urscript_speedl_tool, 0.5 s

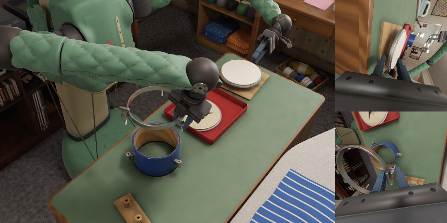R 46 812 759, -20 97 17, 74 26 -62, 28. L 386 1016 1321, -60 37 -71, -24 -93 -29, 31. Base. Camera 1926, 1 71 70, 100 -1 0

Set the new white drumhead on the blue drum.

speedl(in_tool([0.000, 0.000, 0.000, 0.00, 0.00, 0.00]), a=5) # right
rq_move(254) # right
speedl(in_tool([-0.001, 0.001, 0.049, 0.01, 0.02, 0.00]), a=5) # left
rq_move(183) # left
set_base([0.000, 0.000, 0.000])
